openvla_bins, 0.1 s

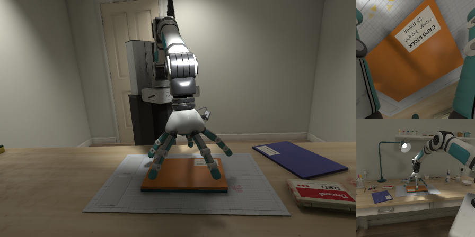R 26 122 490, 8 99 15, -14 16 -98, 158, tips 0 -117 127, 112 -36 129, 70 96 129, -70 95 129, -112 -36 129. Camera 285, -6 -97 -25

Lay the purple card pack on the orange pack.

137 113 126 112 139 124 255 128 128 128 128 128 128 128 128 128 128 128 128 128 128 128
